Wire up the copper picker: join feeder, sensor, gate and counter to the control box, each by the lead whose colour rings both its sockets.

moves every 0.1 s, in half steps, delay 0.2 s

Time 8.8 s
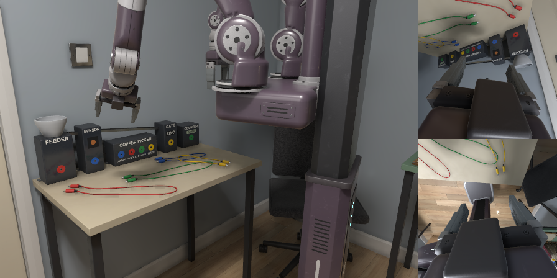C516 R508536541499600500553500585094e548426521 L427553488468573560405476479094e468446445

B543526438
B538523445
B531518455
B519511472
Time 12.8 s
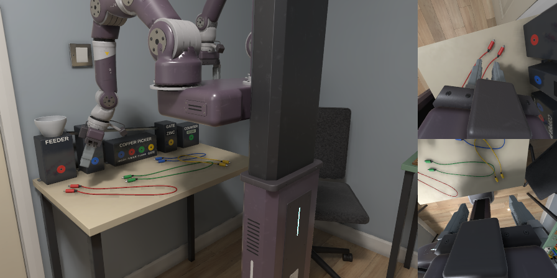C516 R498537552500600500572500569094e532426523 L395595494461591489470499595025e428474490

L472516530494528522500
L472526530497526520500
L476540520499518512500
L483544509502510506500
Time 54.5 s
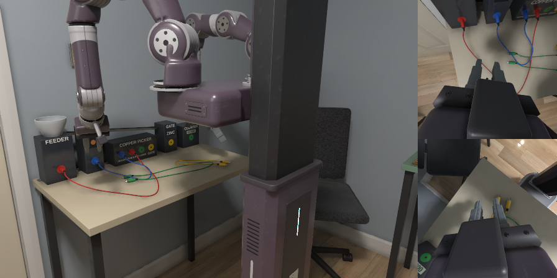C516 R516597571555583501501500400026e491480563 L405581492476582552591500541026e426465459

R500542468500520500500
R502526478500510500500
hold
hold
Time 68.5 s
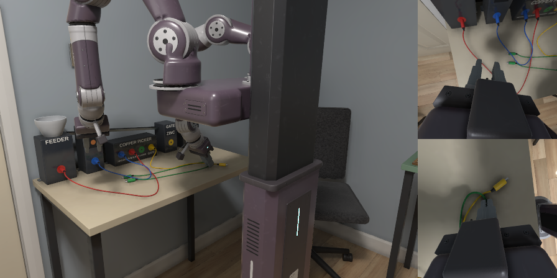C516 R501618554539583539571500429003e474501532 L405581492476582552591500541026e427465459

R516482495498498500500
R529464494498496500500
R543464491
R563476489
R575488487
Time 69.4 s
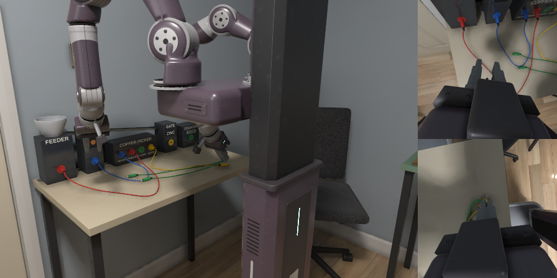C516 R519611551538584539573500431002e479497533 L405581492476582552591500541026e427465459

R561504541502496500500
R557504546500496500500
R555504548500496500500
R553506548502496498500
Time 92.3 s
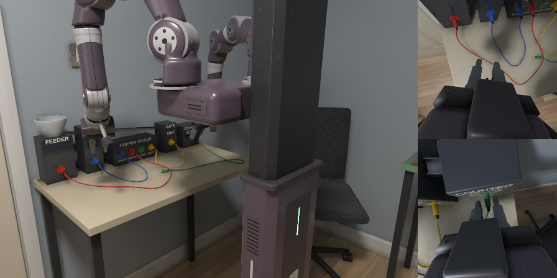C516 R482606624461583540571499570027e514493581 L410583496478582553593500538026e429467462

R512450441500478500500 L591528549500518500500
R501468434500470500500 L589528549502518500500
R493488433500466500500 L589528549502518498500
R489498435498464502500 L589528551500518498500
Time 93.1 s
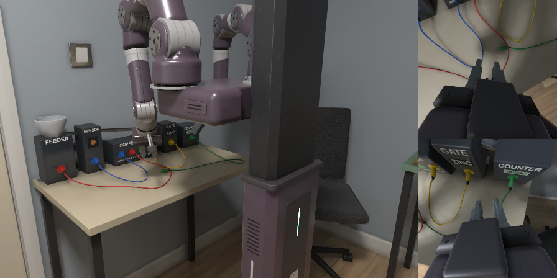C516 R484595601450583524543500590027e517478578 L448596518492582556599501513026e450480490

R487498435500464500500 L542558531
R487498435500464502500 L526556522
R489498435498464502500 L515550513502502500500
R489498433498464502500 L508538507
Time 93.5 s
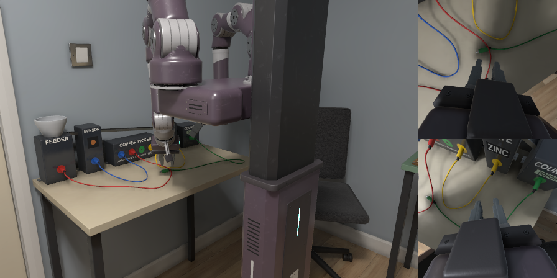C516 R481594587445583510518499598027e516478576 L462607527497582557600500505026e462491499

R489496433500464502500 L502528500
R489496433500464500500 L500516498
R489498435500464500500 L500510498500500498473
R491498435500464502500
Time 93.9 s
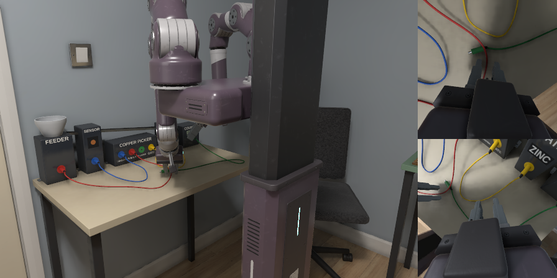C516 R479594573443582495491500600027e513478575 L464616529497582557600501504026e464500501

R493498437498466502500 L498500498500500500500
R492498449498472500500
R495498464500480500500
R497498480500490500500
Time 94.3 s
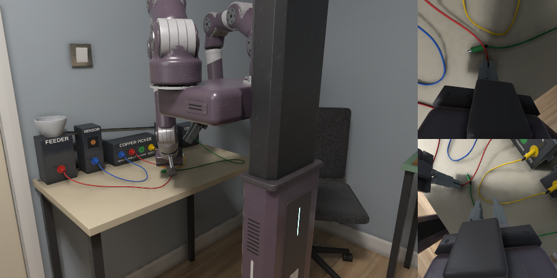C516 R477594560447582480465500593027e508478571 L464618529498582557600500504002e464502501

R499498492
hold
hold
hold
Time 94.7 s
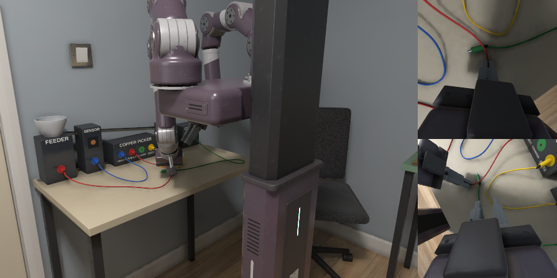C516 R476594555449582475456500590027e505478570 L464618529498582557600500504002e464502501

hold
R498498498
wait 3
L498476496
L493454491500498500500
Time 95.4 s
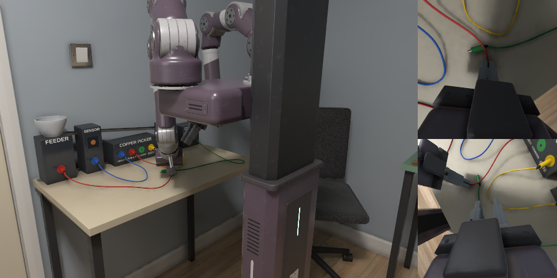C516 R475594555449582475456500590027e505478570 L464618529498582557600500504002e464502501

L478458476500488500500
L463474461500478500500
L455496455500474500500
L455516457500474502500
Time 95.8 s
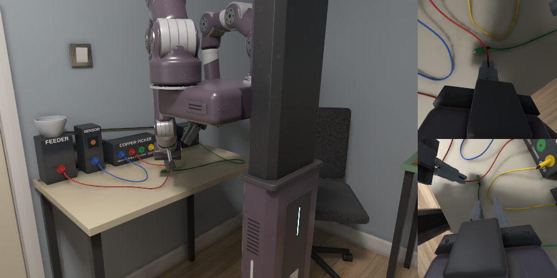C516 R475594555449582475456500590027e505478570 L462611527496582557600500508002e462495500

R500498498 L468532468500482502500
L481538481500490502500
L493524489
hold
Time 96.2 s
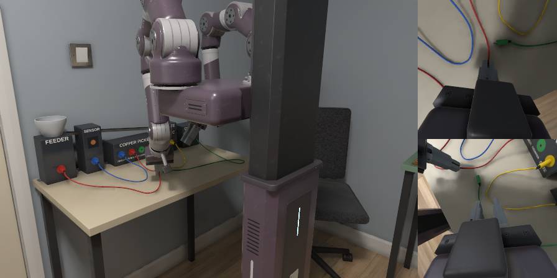C516 R475594555449582475456500590027e505478570 L453614519486582556597500525002e457498496

hold
R483504483 L502498498500500500523
R466510465 L500494496
R453518456500498500500 L501474484
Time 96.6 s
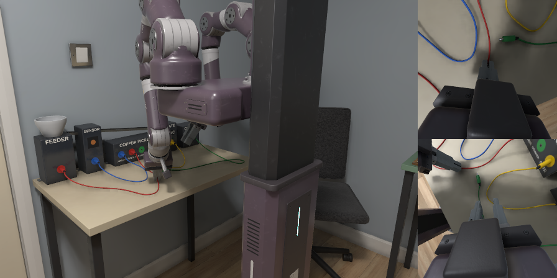C516 R475594555449582475456500590027e505478570 L452617518484582555596501526002e456502496

R449524452500496500500 L500450470
R453532452502494500500 L487436461502498500500
R461536459502494500500 L467434457502496500500
R470536470500494500500 L445440460500494500500
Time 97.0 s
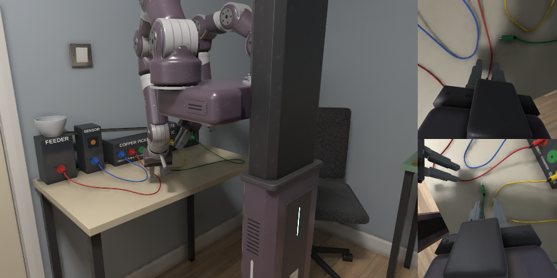C516 R466598546449582474454500589027e495482562 L452611514485582555596500527025e455496495

R480530478500494500500 L424450464500492500500
R491516489500496500500 L414456466500492500500
R498504496 L412456465500492500500
L414456466500492500500
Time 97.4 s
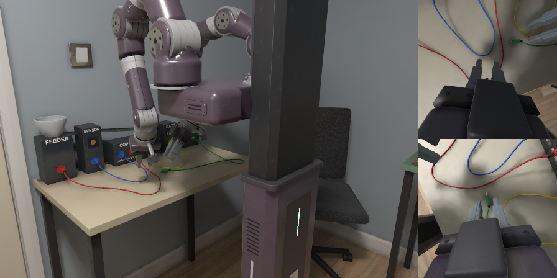C516 R458606539451582472450500587027e487489555 L441599506482582555595500531025e442484483

L414456466500490500500
L412456467500490500500
L414458468500492502500
L430464473498494502500
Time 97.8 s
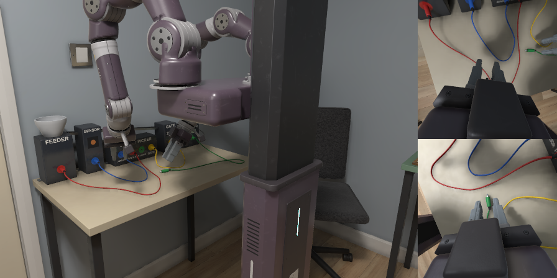C516 R458607539451582471450500586027e487490555 L422589498479582554593499536025e431473468

L449474480498494500500
L475486490
L492494495
hold
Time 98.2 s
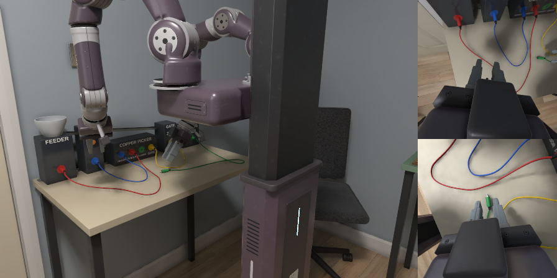C516 R458607539451582471450500586027e487490555 L406582493477582552591500541025e426466460

hold
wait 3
R504498500
hold
hold
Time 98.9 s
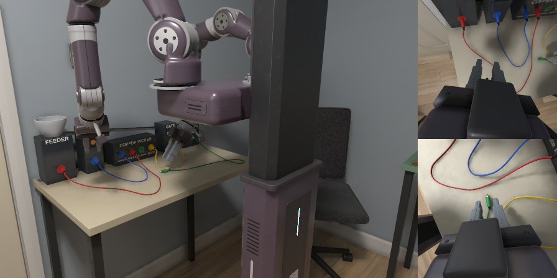C516 R458607539451582471450500586027e487490555 L405581492476582552591500541025e426465459

hold
R500522498e492526503
R496546496e486548503
R496550496
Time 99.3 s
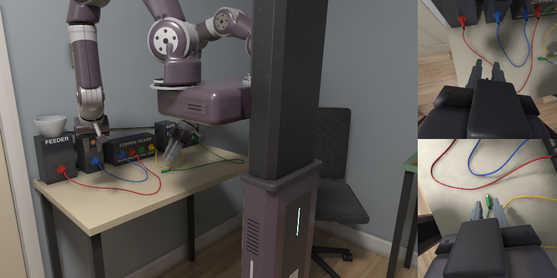C516 R458607539451582472450500586027e487490555 L405581492476582552591500541025e426465459

R496540496
R498524498
R502514498
R502506500
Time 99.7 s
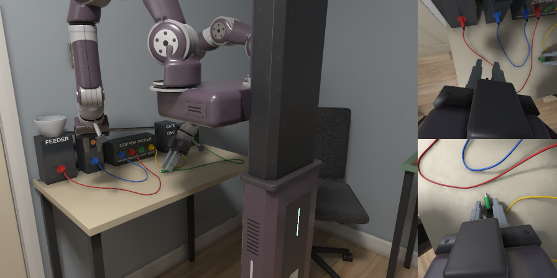C516 R457617538451582471449500586027e485500555 L405581492476582552591500541025e427465459

R502508500500500500474
hold
L502498502
hold
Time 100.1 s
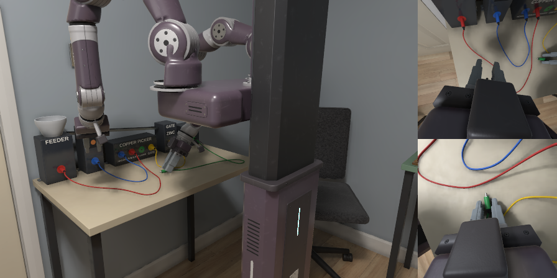C516 R457618538451582471449500586012e485501555 L405581492476582552591500541025e427465459

hold
hold
R500476502502508498500
R498446504502518498500
R496432506500526500500
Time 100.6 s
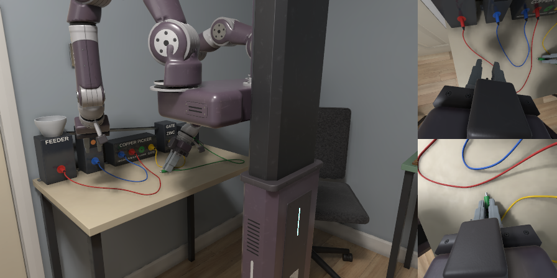C516 R457618538451582471449500586011e485502556 L405581492476582552591500541025e427465459

R495436508500530502500
R489456515500534500500
R484478523500536500500
R482490527500536500500
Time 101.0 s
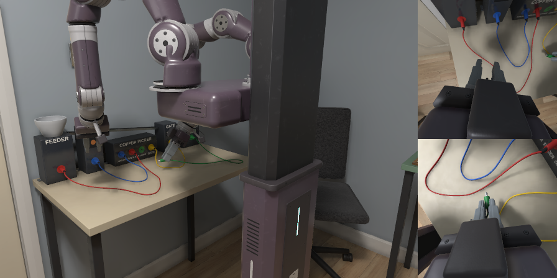C516 R456605539447582481466499594011e485489552 L405581492476582552591500541025e427465459

R482492527500538500500
R482494527502538500500
R482494527502538500500
R482494527500538500500
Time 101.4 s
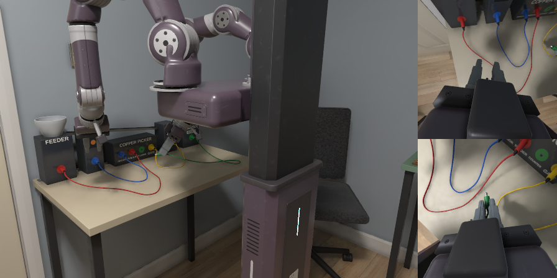C516 R452602545444583496493500600011e483485548 L405581492476582552591500541025e427465459

R482494527500538500500
R484494527502538500500
R484494525502536500500
R484494525502536500500
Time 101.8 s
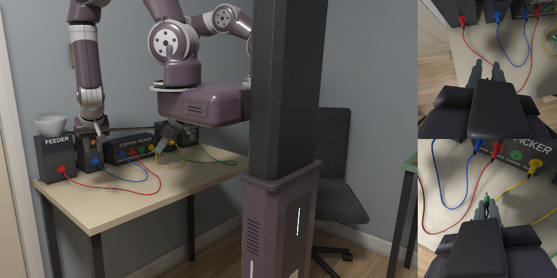C516 R447601551445583512522500597011e481485543 L405581492476582552591500541025e427465459

R484494527502538500500
R482500529500538500500
R480508531500534500500
R475522534502532500500
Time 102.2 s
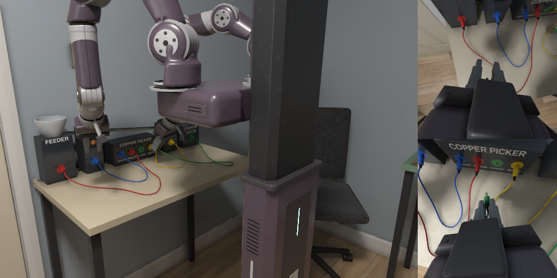C516 R443600556451582528549500587011e478484538 L405581492476582552591500541025e427465459

R473534538502528500500
R473528534500518500500
R478512528500508502500
R482502525
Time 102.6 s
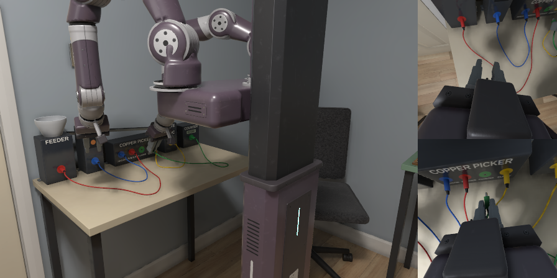C516 R437605564459582539569499573011e475490536 L405581492476582552591500541025e427465459

R485498519
R491498511
hold
hold
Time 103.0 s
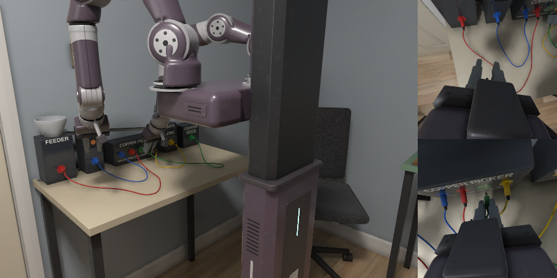C516 R432607569460582540571500570011e475494538 L405581492476582552591500541025e427465459

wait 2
R502498498
R498498496
R496498500
R498498504
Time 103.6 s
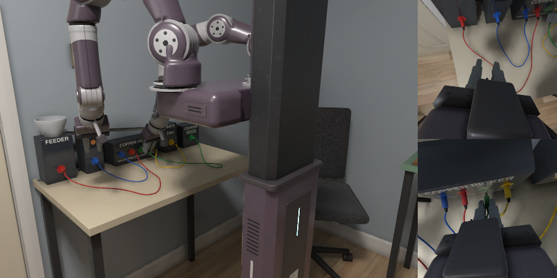C516 R432607570460582540571500570011e475494539 L405581492476582552591500541025e427465459

R498498506
R495498508
R493498510
R491496509
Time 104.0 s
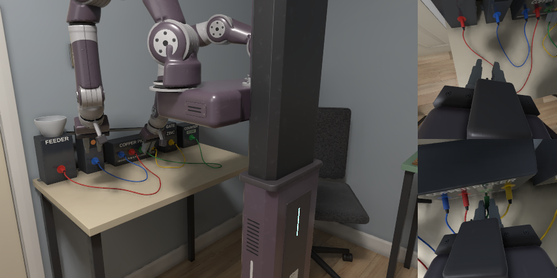C516 R430607570460582540571500570011e475494539 L405581492476582552591500541025e427465459

R489496513
R485496517
R480496521
R478494522
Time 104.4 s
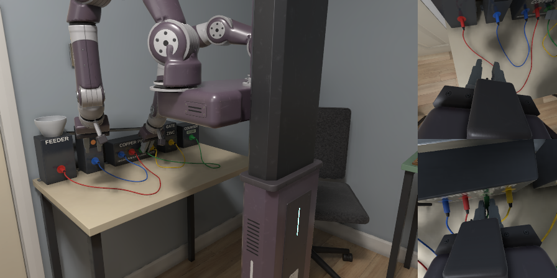C516 R429607572461583540571500570011e475495540 L405581492476582552591500541025e427465459

hold
hold
hold
R489496511
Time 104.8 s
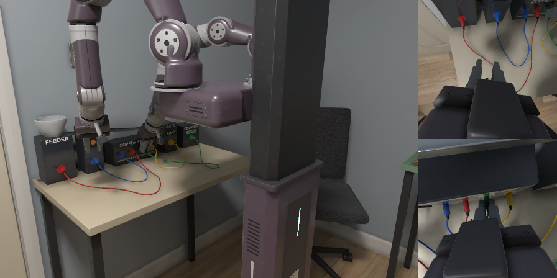C516 R428607573462584539571500570011e475495541 L405581492476582552591500541025e427465459

R496496504
R500496500
R504496496
R504496496
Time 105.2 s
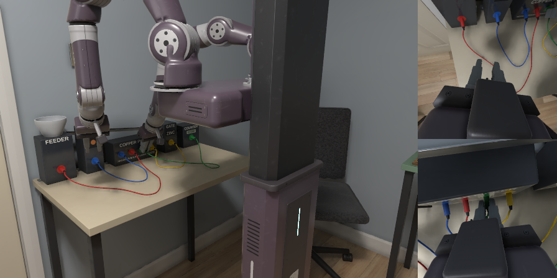C516 R428607573461583540571500570011e475495540 L405581492476582552591500541025e427465459

hold
hold
hold
R504496496500500500515
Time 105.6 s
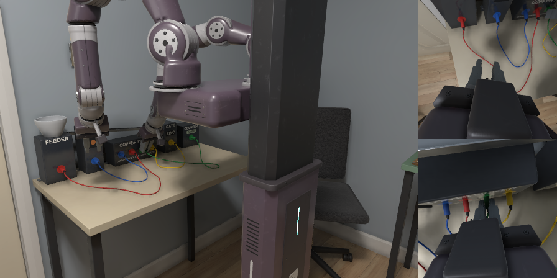C516 R428607573460582541571500570011e475495540 L405581492476582552591500541025e427465459

hold
hold
hold
R506496498
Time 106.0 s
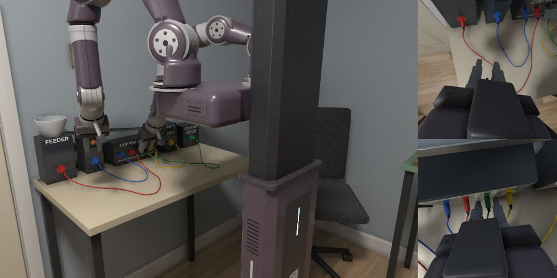C516 R429607572460582541571500570026e475494539 L405581492476582552591500541025e427465459

R517474491
R531448482500498500500
R551438486500496500500
R573442495500492500500
